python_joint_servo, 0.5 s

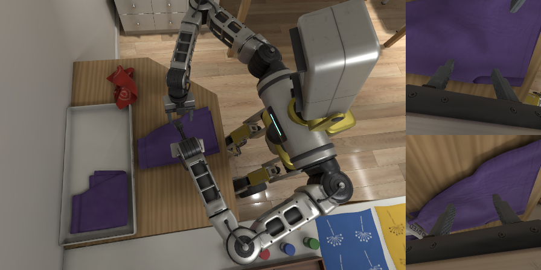R joints 97 66 -102 126 -84 69 -25, 360 -194 864, 4 28 -96, -99 14 0, 70. L joints 88 13 -91 99 92 -72 -14, 378 -76 863, -4 -29 -95, -99 15 0, 70. Torso joints 328. Base. Camera 457 139 1688, -18 -28 -94, -94 34 8
right.servo_j([1.701, 1.161, -1.786, 2.191, -1.461, 1.198, -0.432])
right.gripper.move(0.070)
left.servo_j([1.534, 0.231, -1.593, 1.721, 1.602, -1.253, -0.239])
left.gripper.move(0.070)
torso.move(0.328)
base.move(0.000, 0.000, 0.000)

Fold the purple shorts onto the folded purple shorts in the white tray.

right.servo_j([1.661, 1.149, -1.804, 2.185, -1.505, 1.161, -0.427])
left.servo_j([1.505, 0.226, -1.613, 1.714, 1.571, -1.230, -0.242])
